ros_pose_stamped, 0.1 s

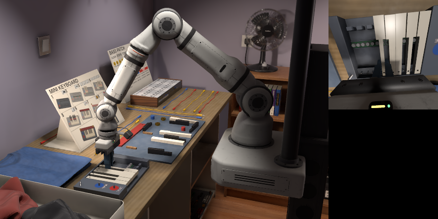R 557 166 37, 0 0 -100, 0 100 0, 9. Base. Camera -66 1389 718, 30 -90 -32, -95 -32 0
pose: {position: {x: 0.5570, y: 0.1662, z: 0.0374}, orientation: {x: 0.001, y: 1.000, z: 0.000, w: 0.000}}
gripper: {position: 0.0086}
base: {forward: 0.0000, left: 0.0000, turn_left: 0.000}

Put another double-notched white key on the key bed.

pose: {position: {x: 0.5572, y: 0.1662, z: 0.0374}, orientation: {x: 0.001, y: 1.000, z: 0.000, w: 0.000}}
gripper: {position: 0.0239}
base: {forward: 0.0003, left: 0.0000, turn_left: 0.000}
